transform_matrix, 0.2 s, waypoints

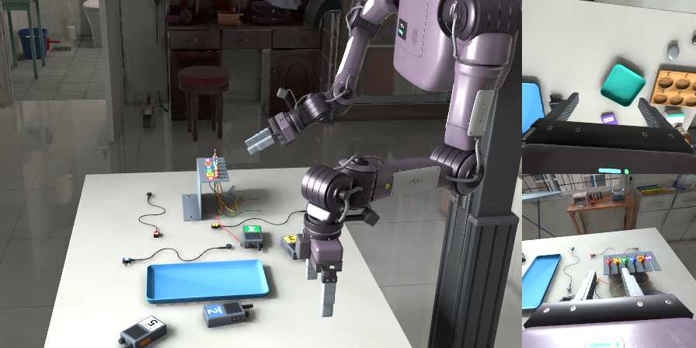R 444 -272 212, 87 0 -50, 0 -100 -1, 46. L 411 413 192, 0 0 -100, 0 100 0, 110. Base. Camera 682 1420 871, -14 -91 -40, -99 14 2
right matrix: 0.501 -0.003 0.865 0.444 -0.010 -1.000 0.002 -0.272 0.865 -0.010 -0.501 0.212; gripper: 0.046
left matrix: -1.000 0.000 -0.002 0.411 0.000 1.000 -0.001 0.413 0.002 -0.001 -1.000 0.192; gripper: 0.110
base: 0.000 0.000 0.000

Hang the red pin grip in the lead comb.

right matrix: 0.499 -0.005 0.867 0.444 -0.006 -1.000 -0.002 -0.273 0.867 -0.004 -0.499 0.212; gripper: 0.079
left matrix: -1.000 0.000 -0.001 0.412 0.000 1.000 -0.001 0.413 0.001 -0.001 -1.000 0.191
